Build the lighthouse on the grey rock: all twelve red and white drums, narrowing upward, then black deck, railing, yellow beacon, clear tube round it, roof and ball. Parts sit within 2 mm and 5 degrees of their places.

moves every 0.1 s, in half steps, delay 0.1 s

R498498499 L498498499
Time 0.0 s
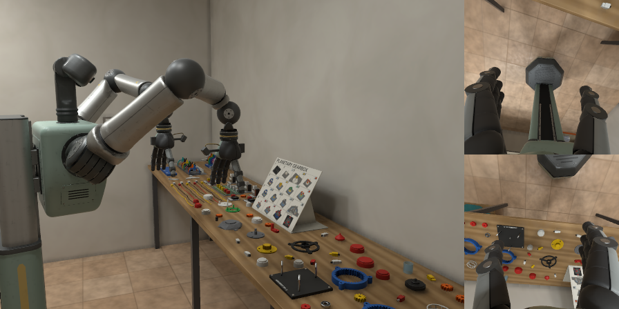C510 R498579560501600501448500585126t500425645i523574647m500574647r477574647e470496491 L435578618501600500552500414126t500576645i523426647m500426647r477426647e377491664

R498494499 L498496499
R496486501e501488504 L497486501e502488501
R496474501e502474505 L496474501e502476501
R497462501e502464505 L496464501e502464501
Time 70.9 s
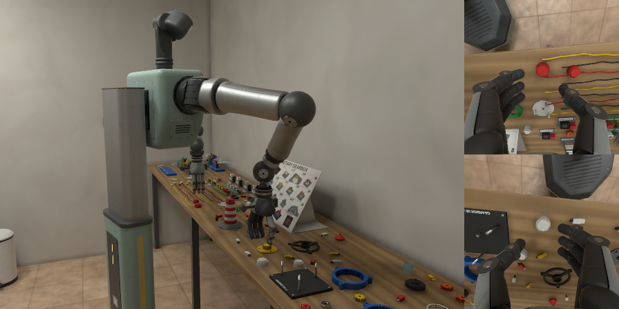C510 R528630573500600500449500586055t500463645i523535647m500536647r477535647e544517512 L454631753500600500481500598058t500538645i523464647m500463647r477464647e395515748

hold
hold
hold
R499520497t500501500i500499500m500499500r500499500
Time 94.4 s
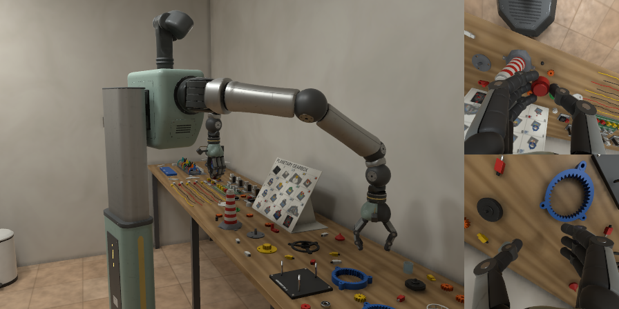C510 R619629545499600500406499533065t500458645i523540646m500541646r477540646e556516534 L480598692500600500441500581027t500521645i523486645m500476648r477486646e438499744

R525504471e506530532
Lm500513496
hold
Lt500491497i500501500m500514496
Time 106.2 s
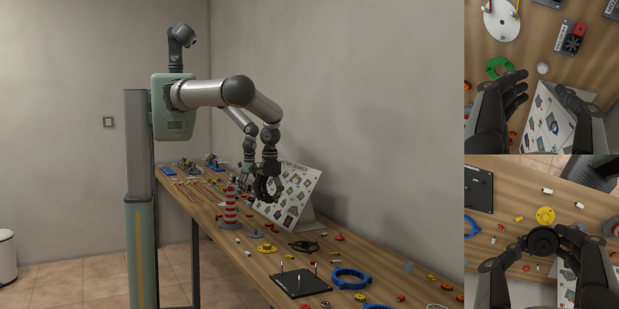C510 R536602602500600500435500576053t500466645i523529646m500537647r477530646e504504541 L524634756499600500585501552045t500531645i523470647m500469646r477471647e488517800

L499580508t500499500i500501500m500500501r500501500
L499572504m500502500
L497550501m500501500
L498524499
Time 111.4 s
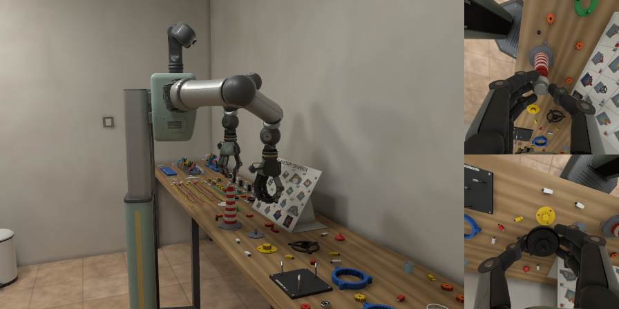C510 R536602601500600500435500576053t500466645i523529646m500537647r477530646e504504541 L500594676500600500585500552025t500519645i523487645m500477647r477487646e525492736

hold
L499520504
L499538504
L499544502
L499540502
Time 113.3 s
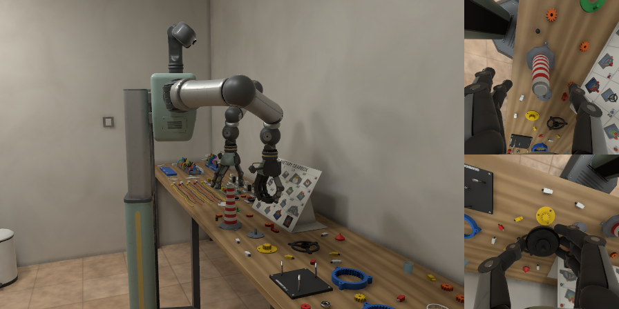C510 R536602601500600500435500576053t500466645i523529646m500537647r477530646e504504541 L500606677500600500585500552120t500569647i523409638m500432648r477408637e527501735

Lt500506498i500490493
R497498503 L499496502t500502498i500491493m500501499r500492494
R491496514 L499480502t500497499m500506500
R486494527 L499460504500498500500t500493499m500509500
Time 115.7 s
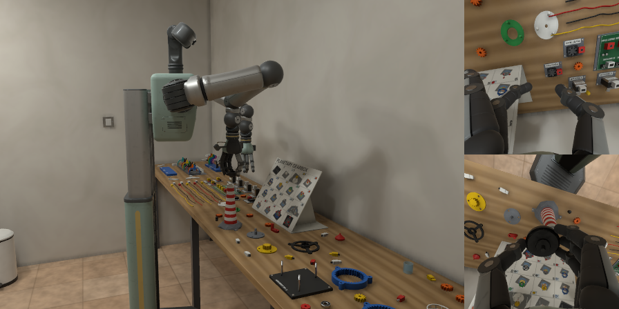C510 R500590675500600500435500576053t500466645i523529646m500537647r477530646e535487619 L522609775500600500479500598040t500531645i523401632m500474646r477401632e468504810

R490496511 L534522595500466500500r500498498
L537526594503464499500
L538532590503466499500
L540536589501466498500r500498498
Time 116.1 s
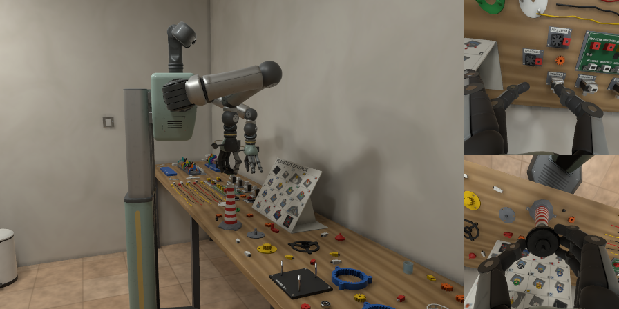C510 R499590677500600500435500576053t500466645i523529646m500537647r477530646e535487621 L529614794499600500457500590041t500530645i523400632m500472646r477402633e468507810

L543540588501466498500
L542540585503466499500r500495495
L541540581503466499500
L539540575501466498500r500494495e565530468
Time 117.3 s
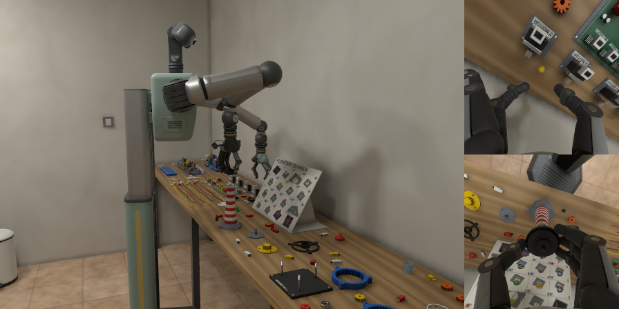C510 R499590676500600500435500576053t500466645i523529646m500537647r477530646e535487621 L545631825500600500422500562041t500530645i523400632m500472646r477398629e487517801

hold
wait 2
R497498497 L497496497
R498498495 L498494495
hold
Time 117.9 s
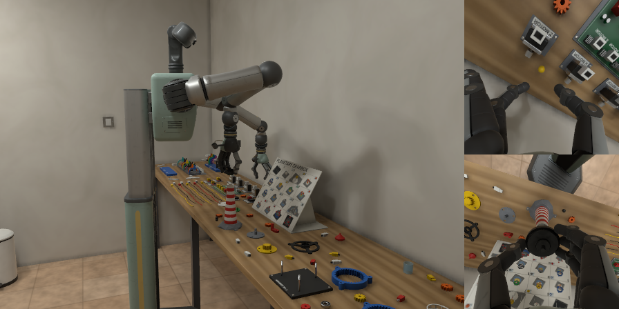C510 R499590676500600500435500576053t500466645i523529646m500537647r477530646e535487621 L545631825500600500422500563041t500530645i523400632m500472646r477398629e487517801

L497496497
hold
hold
R496518499 L497520497t500497500i500497497m500503500
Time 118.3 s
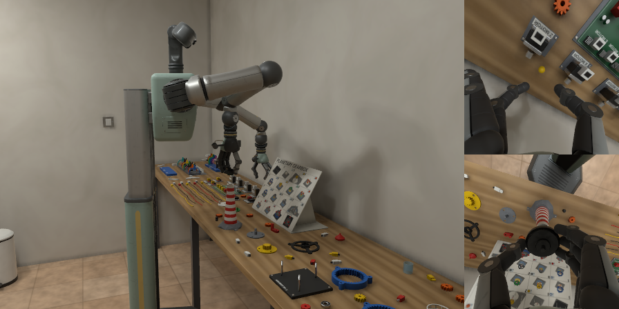C510 R499590676500600500435500576053t500466645i523529646m500537647r477530646e535487621 L545630825500600500422500563041t500530645i523400632m500472646r477398629e487517801

R496538499 L497544497t500495500m500505500
R499544497 L498570495
R501540498 L498582495t500497499i500497497m500505499
R498530499 L498570495t500488497i500499499m500518495r500504503
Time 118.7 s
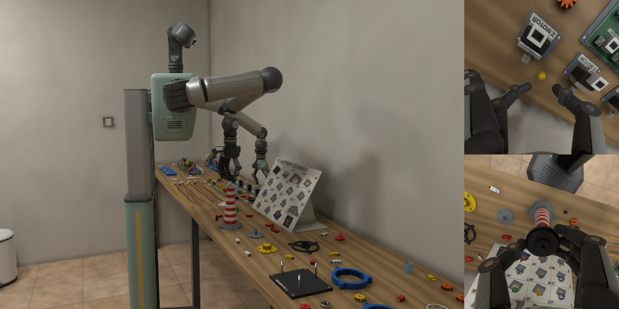C510 R499599676499600500435500576053t500466645i523529646m500537647r477530646e536494623 L545644825500600500422500563032t500526645i523401632m500477646r477398629e491527795

R497518497 L497548497t500499500i500496497m500501500r500499500
R497506497501500498500 L494520498t500493499i500498498m500508498r500502501
Lt500504501i500496496m500492502r500498498
L497496497t500503501
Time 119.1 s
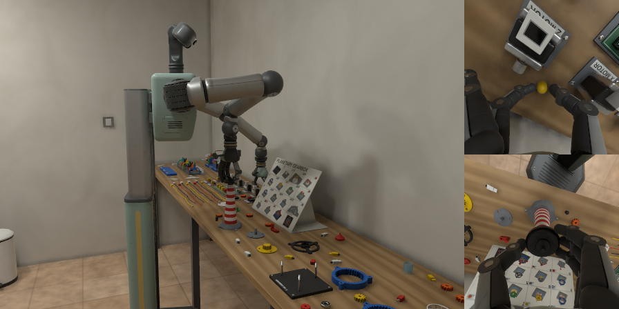C510 R499601676500600500435500576053t500466645i523529646m500537647r477530646e536496623 L545651825500600500422500563019t500521644i523400631m500484645r477400631e493532792

Lm500493502
hold
hold
Lr500499500
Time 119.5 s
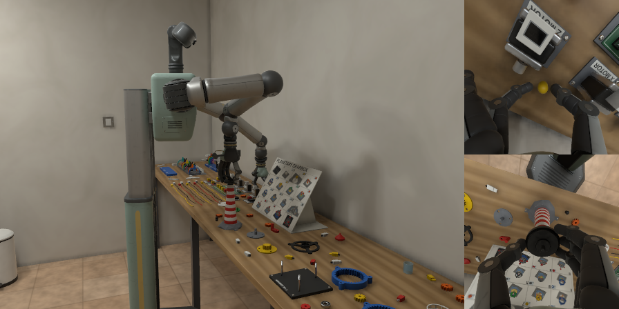C510 R499601676500600500435500576053t500466645i523529646m500537647r477530646e536496623 L545651825500600500422500563029t500524645i523398629m500478647r477397629e493532792

Rt500506499m500493499r500498500 L496496499t500497500m500503500
R497500497t500501500i500499500m500499500r500499500 L496496501t500496500m500505500
Rt500499500i500501500m500501500r500501500 Lt500496500
R497500497 Lt500496500m500505500
Rt500499500i500502500m500501500r500502500 Lt500496500m500505500
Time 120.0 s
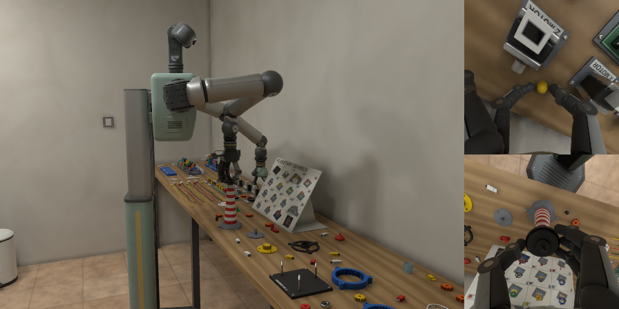C510 R499601676500600500435500576057t500464645i523529646m500538647r477531646e536496623 L545651825500600500422500563020t500520645i523398629m500483647r477397629e493532792

Rt500499500i500502500m500501500 Lt500496500
Rt500495500i500506500m500505500r500506500 Lt500497499i500500501m500505498
Rt500491499i500511500m500508500r500510500 Lt500490496i500503503m500517493r500503502
R499488497t500491500i500512501m500508500r500511501 Lt500483492i500506505m500527486r500506505
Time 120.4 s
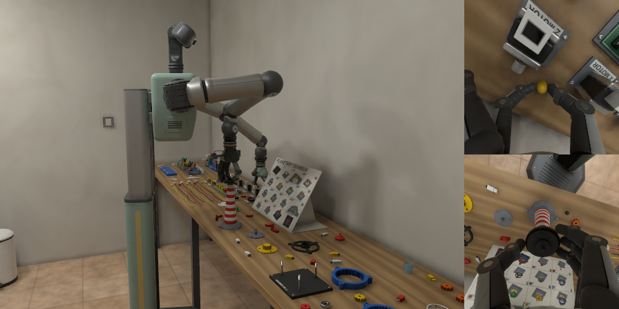C510 R499601676500600500435500576062t500461645i523533646m500541647r477535646e536496623 L545651825500600500422500563015t500518645i523397629m500486646r477397629e493532792

R499466497t500494500m500504500 L497494497t500483492i500506505r500506505
R500448494m500501500r500504500 L497486497t500483493i500506505r500506505
R505438485t500499500i500502500m500499500e493448472 L496476499i500506505m500524488r500506505
R518448466m500498500 L496466499t500484494i500507505r500507505
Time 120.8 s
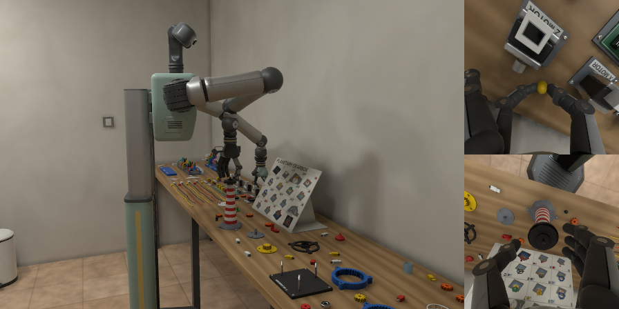C510 R499594675500600500435500576074t500455645i523543647m500546647r477544647e535488620 L545650825500600500422500563012t500516644i523404635m500487646r477405635e492530794

R534470440 L498452495500504500500i500507505r500507505
R546496419m500498500 L498442489500508500500t500485494i500506504
R550514407 L501434479500508500500i500505503m500523489r500504502
R546524402 L503432469500506500500t500486494m500522490r500502501e485452518
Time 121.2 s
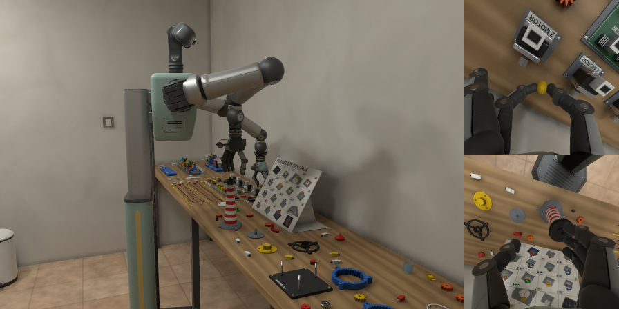C510 R509590659500600500435500576072t500455645i523544647m500544647r477544647e535486598 L545638823500600500425500566012t500516644i523413641m500487646r477412641e488521799

R541524398 L502436458500506500500i500503501m500521490r500502501e488454515
R535524396 L501444449500508500500t500487495i500503501m500520491r500504502
R531524394e457516389 L503450444500508500500i500504502
R528526393e448518390 L506456436500506500500t500488495i500505502
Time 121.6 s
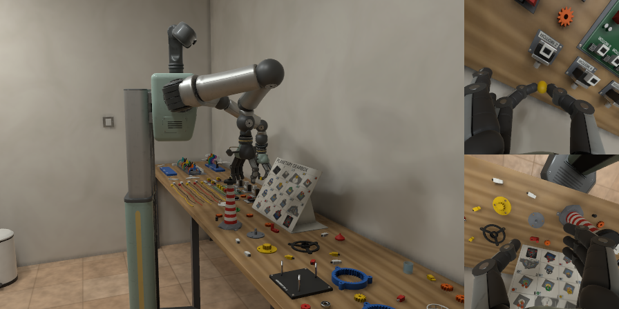C510 R517595639500600500435500576072t500455645i523544647m500544647r477544647e527490572 L546627814501600500428500570012t500516644i523417643m500487646r477416642e484512803

R524524392e439520397 L505462434499506502500i500505502m500519491r500503501
R518524390e429522400 L506468436499506502500r500503501
R516524391e422526408 L506474443500508500500i500502501r500503501
R511526391e415536412 L502480452500506500500r500503501
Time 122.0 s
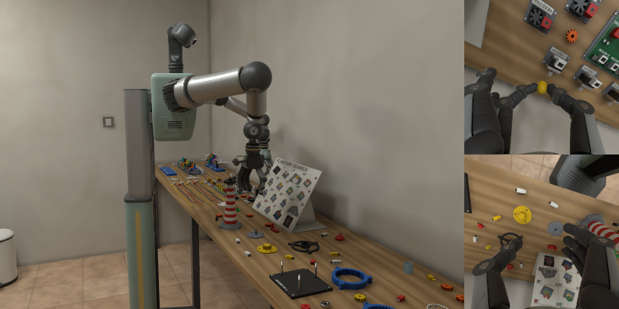C510 R522600616500600500435500576072t500455645i523544647m500544647r477544647e511495549 L547619801500600500431500573012t500516644i523422645m500487646r477420644e484509803

R511524391500500500500e409542421 L499486466500504500500
R507524390 L501492479
R507526392
R506526394
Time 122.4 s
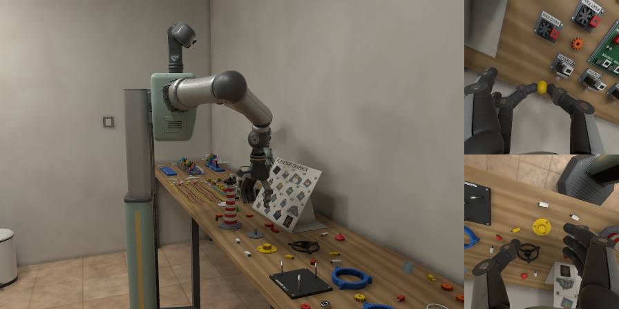C510 R525607589500600501436499576072t500455645i523544647m500544647r477544647e490503532 L548617794500600500434500575012t500516644i523422645m500487646r477422645e484508803

R504526393 L498498499
R501528390 L498498499
R499530391
R496530392 L497498501500502500500
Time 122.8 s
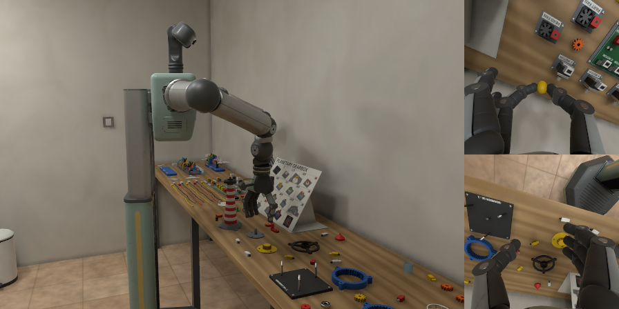C510 R526612568500600500436500577072t500455645i523544647m500544647r477544647e472509526 L548617794500600500434500575012t500516644i523423645m500487646r477422645e484508803

R493530394
R489528394 L498500499500500500500
R489524394
R488522392
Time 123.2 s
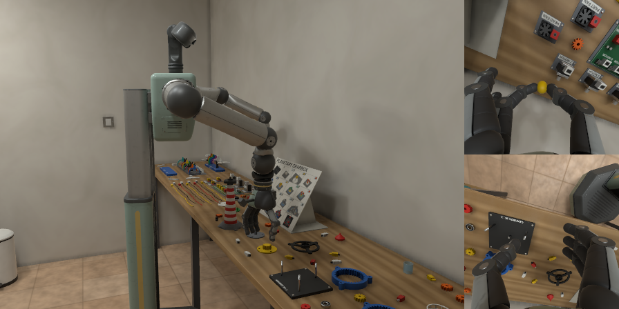C510 R524620541500600500435500576072t500455645i523544647m500544647r477544647e462511524 L548617794500600500434500575012t500516644i523423645m500487646r477422645e485508803

R486522391
R485520393 L497498501
R488516392
R488516392
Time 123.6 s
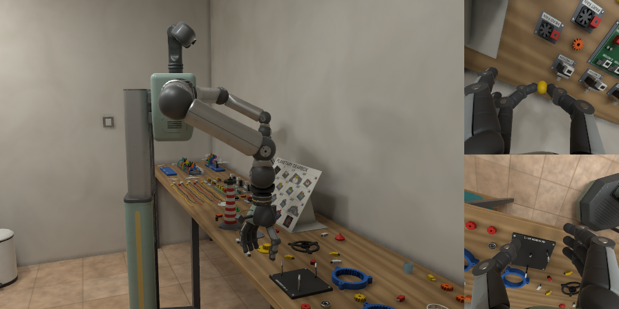C510 R521624520500600500435500576072t500455645i523544647m500544647r477544647e460511524 L548617794500600500434500575012t500516644i523423645m500487646r477422645e484508803

R487516393
R487516393
R488514396
R490512409
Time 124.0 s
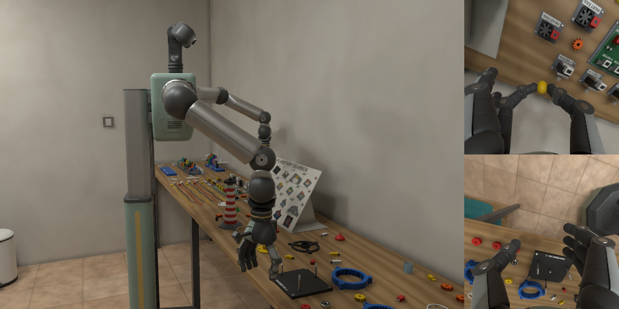C510 R519628496500600500435500576072t500455645i523544647m500544647r477544647e467512525 L548617794500600500434500575012t500516644i523423645m500487646r477422645e484508803

R493508432
R493504459
R495500483
hold
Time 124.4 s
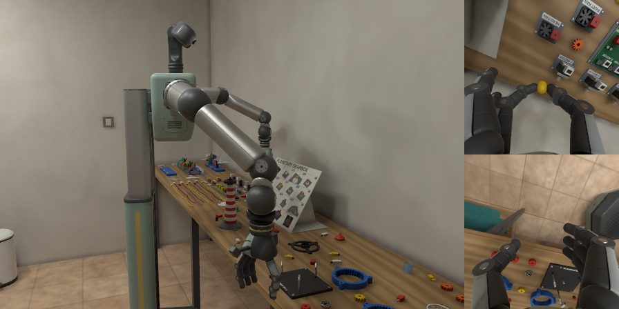C510 R518630483500600500435500576072t500455645i523544647m500544647r477544647e473514526 L548617794500600500434500575012t500516644i523423645m500487646r477422645e484508803

hold
hold
hold
L499500502
R498498506 L501502504
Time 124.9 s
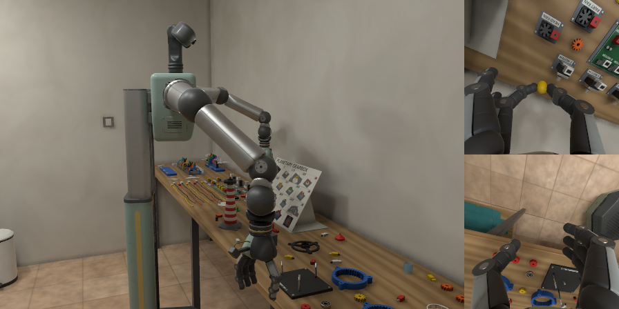C510 R518630482500600500435500576072t500455645i523544647m500544647r477544647e473514526 L548617794500600500434500575012t500516644i523423645m500487646r477422645e484508803

hold
hold
hold
B499497502
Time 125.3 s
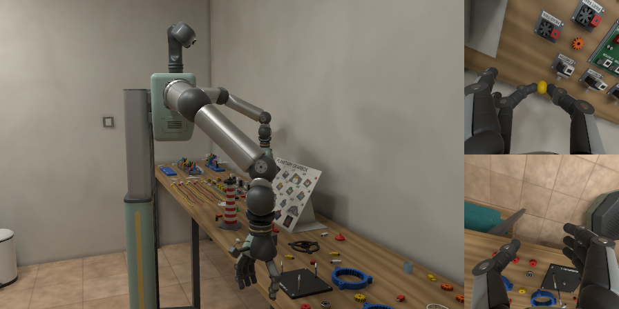C510 R518630483500600500435500576072t500455645i523544647m500544647r477544647e472514526 L548617795500600500434500575012t500516644i523423645m500487646r477422645e485508802

B497492508
B495484517
B493475526
B490466535
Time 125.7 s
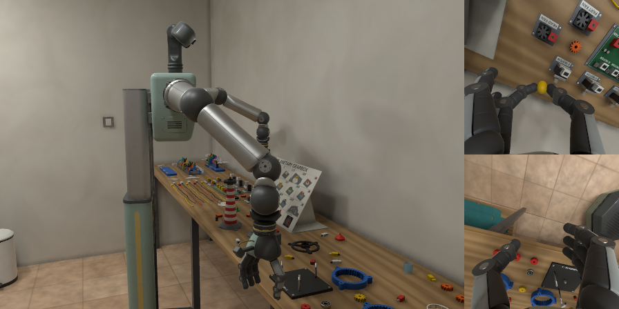C510 R525629482500600499432501573072t500455645i523544647m500544647r477544647e477513522 L541618794500600500431500572012t500516644i523423645m500487646r477422645e477508798

B488458542
B487452548
B486447554
B484442560
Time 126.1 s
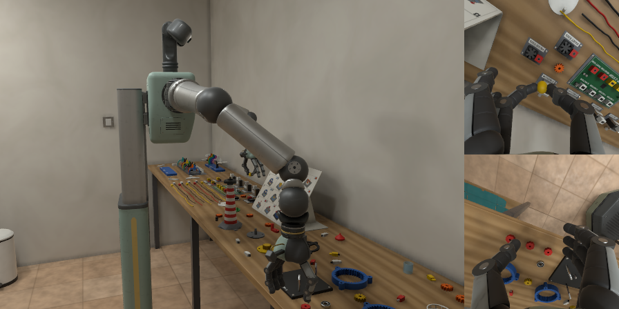C510 R548630476500600500422501562072t500455645i523544647m500544647r477544647e495514509 L518617788500600500421500561012t500516644i523423645m500487646r477422645e454508783

B483439564
B483435567
B483433569
B483434568
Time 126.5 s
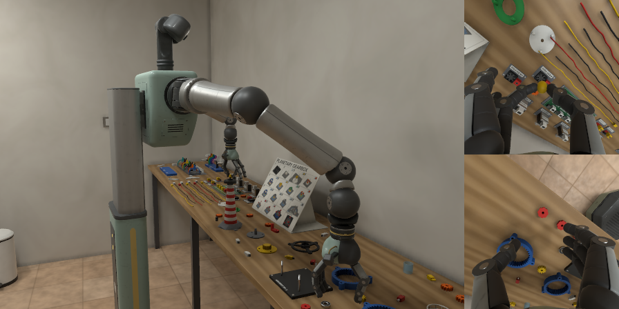C510 R576630475500600500412501548072t500455645i523544647m500544647r477544647e522514497 L491617776500600500411500546012t500516644i523423645m500487646r477422645e426508757

B483435567
B484437565
B484440562
B485444559
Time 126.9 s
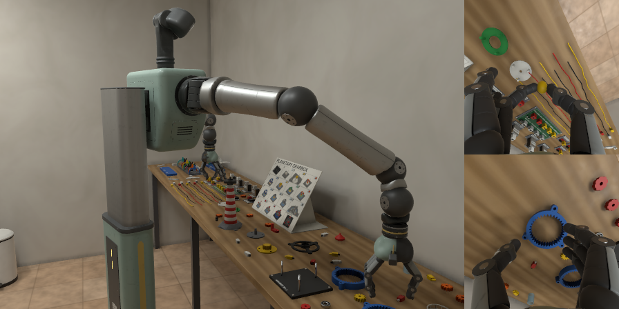C510 R612630481500600500404500526072t500455645i523544647m500544647r477544647e551514491 L462617755500600500403500525012t500516644i523423645m500487646r477422645e405508726

B486450552
B488455546
B489462539
B491471531
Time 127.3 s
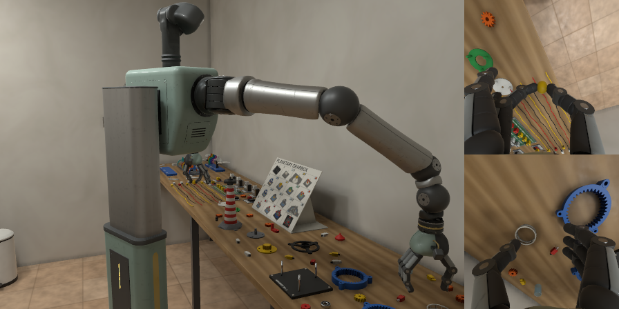C510 R634630488500600500401500512072t500455645i523544647m500544647r477544647e572514490 L446617738500600500401500511012t500516644i523423645m500487646r477422645e394508702

B493479523
B496487514
hold
hold
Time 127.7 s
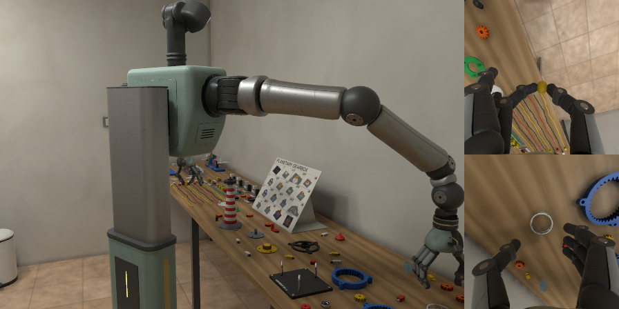C510 R641630492500600500400500508072t500455645i523544647m500544647r477544647e578513490 L441617733500600500400500506012t500516644i523423645m500487646r477422645e391508693

R496500501 B500500500
R497518497r500499500
R498542489
R498568487
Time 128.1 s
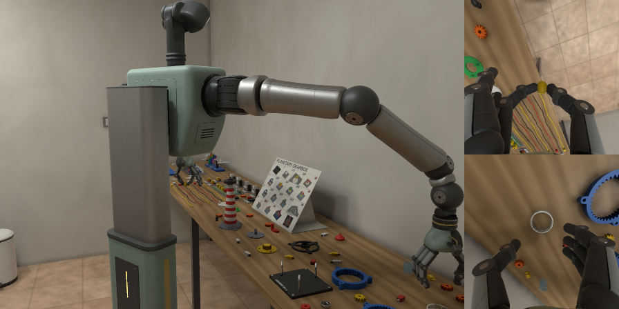C510 R641633492500600500400500508072t500455645i523544647m500544647r477544646e580515493 L440618733500600500400500506012t500516644i523423645m500487646r477422645e390508693

R498580489
R498570495
R496548499e500548523
R496522501e499528510
